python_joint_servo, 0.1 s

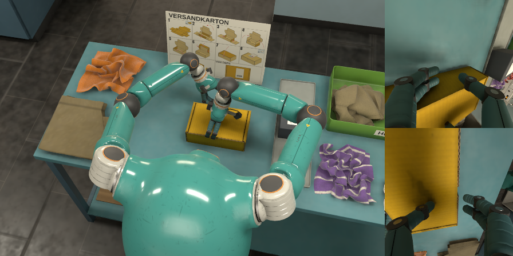R joints 84 37 -71 99 -89 78 78, 398 11 896, -14 21 -97, -99 0 14, 54, tips 0 -36 145, 12 35 146, -12 35 146. L joints 72 28 -51 60 -88 76 -54, 550 8 860, -10 -53 -84, 3 -85 53, 36, tips 0 27 146, 12 -26 147, -12 -26 147. Torso joints 478. Base. Camera -466 -176 2287, 52 16 -84, 22 -97 -5
right.servo_j([1.459, 0.641, -1.245, 1.719, -1.547, 1.366, 1.358])
right.gripper.move(0.054)
right.move_thumb(0.000, -0.036, 0.145)
right.move_index(0.012, 0.035, 0.146)
right.move_middle(-0.012, 0.035, 0.146)
left.servo_j([1.250, 0.491, -0.882, 1.050, -1.542, 1.327, -0.941])
left.gripper.move(0.036)
left.move_thumb(0.000, 0.027, 0.146)
left.move_index(0.012, -0.026, 0.147)
left.move_middle(-0.012, -0.026, 0.147)
torso.move(0.478)
base.move(0.000, 0.000, 0.000)

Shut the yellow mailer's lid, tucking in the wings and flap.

right.servo_j([1.449, 0.635, -1.244, 1.701, -1.525, 1.371, 1.343])
right.gripper.move(0.064)
right.move_thumb(0.000, -0.043, 0.146)
right.move_index(0.012, 0.039, 0.147)
right.move_middle(-0.012, 0.039, 0.147)
left.servo_j([1.251, 0.490, -0.882, 1.047, -1.541, 1.327, -0.943])
left.gripper.move(0.037)
left.move_thumb(0.000, 0.027, 0.145)
